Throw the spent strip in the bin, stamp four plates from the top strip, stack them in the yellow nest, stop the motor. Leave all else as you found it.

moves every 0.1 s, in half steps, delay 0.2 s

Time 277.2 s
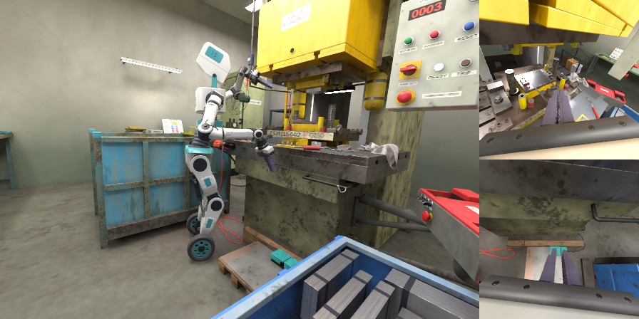C509 R558564561547586522548496413014e453508537 L563420663589543485501465406004e487417742

R536400486514504479503 L529552511472478490500
R538400485514506479500 L528554510472480490500
R539400487513506478504 L529554506472482490505
R547404490513508475500 L529556506469482490500
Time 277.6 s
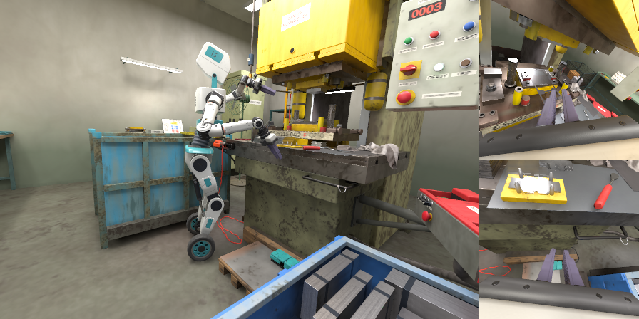C509 R566542558560575527544497410020e453507536 L570431666594534491512445417015e491426743

R557412489513510472506 L531556504469482490500
R564428491511514471500 L531558504469484490500
R565448495510516469506 L531558502468486488505
R568466501509518471500 L530560500468486486500
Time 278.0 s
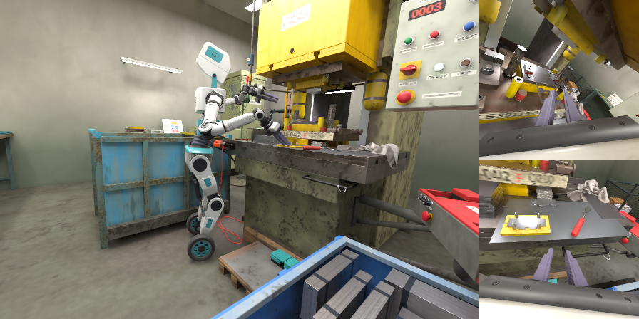C509 R577521555574560530539498408030e457508536 L576443667597525497517427434020e496437742

R569480499509520471506 L531560499470488487500
R571494501507522469500 L531560496468490488500e511558482
R571502504506522471505 L531560496467490487504
R568506504506522473500 L530560495468490486500
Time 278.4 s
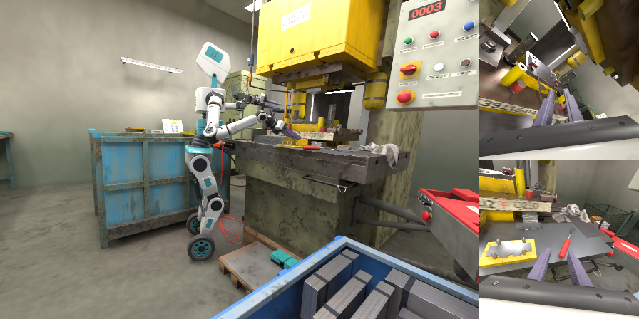C509 R591513554588541523526498403042e462514543 L583456667599516502515412455025e500451739

R562506503507520475503 L530562495468490486500
R548506505505516479500 L530562495468492486500
R534504505502512485500 L531558496468492486500
R518502502 L541548501475492490500
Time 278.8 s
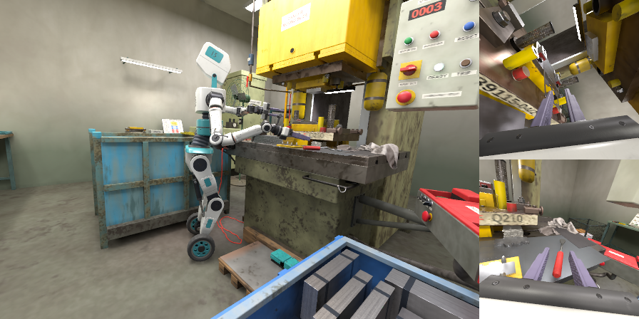C509 R606513555597521510510499401050e470523556 L590470666600507507508403479029e501465733

R506502500500502497500 L552536501483496493500
L561520505490498495500e506504471
L563508508496500498497
L558502507
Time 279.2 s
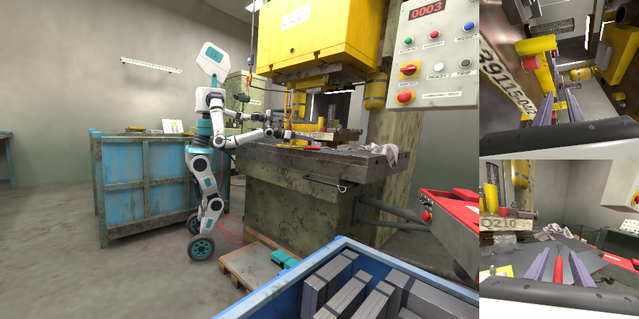C509 R611514556599514505505500400050e473525563 L599480666599500511501400498029e501476726

L546502507501500501500
L527500503
L510498502
hold
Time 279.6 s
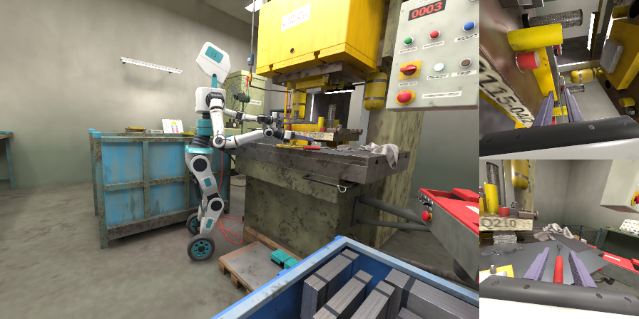C509 R611514556599514504505500400050e473525563 L612482667599500512500400500026e502475720

L500498500500500500474
hold
hold
hold
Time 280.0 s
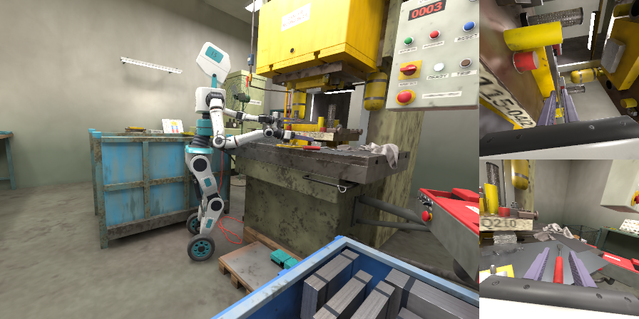C509 R611514556599514505505500400050e473525563 L613482667599500512500400500005e502475720

hold
hold
hold
hold
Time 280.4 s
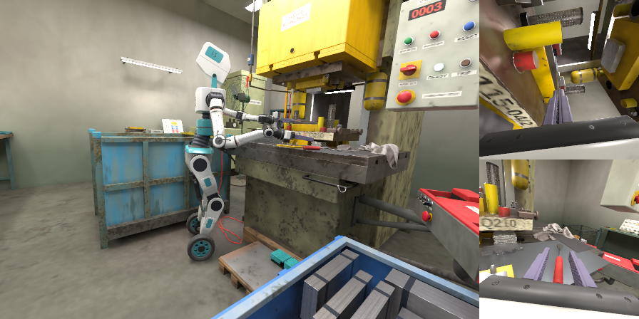C509 R611514556599514505505500400050e473525563 L613482667599500512500400500002e502475720

L500500500
hold
hold
hold
